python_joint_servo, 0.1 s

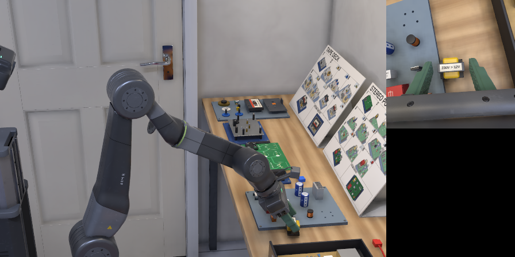R joints -12 23 97 -10 26 -151, 606 42 849, 56 3 -83, -12 -99 -12, 56. Torso joints 249. Base. Camera 201 -1219 1728, 9 90 -42, 99 -11 -1
arm.servo_j([-0.210, 0.401, 1.688, -0.178, 0.462, -2.633])
arm.gripper.move(0.056)
torso.move(0.249)
base.move(0.000, 0.000, 0.000)

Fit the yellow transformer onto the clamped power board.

arm.servo_j([-0.216, 0.424, 1.708, -0.203, 0.429, -2.599])
